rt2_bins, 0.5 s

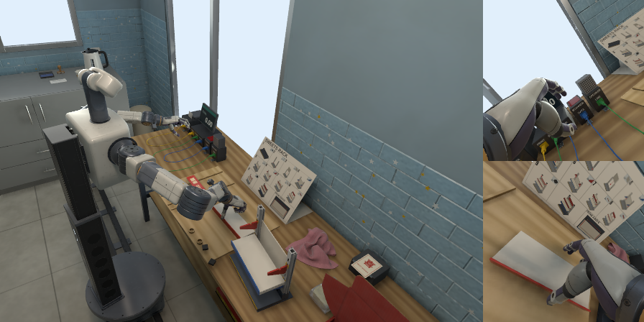R 460 -402 62, -4 0 -100, 99 -11 -4, 96, tips 15 -12 123, 23 106 124, 6 106 125, -10 40 66, -21 39 60. L 588 239 192, 53 -31 -79, -73 31 -61, 64, tips 15 -7 124, 24 -86 126, 6 -87 125, -10 -40 66, -22 -39 60. Base. Camera -315 -1251 1176, 57 60 -57, 75 -66 6

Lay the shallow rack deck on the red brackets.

0 128 128 107 128 128 128 0 128 128 128 128 128 128 128 128 128 128 128 128 128 128 128 128 128 128 128 128 128 84 128 128 128 128 128 128 128 128 128 128 128 128 128 128 128 128 128 128
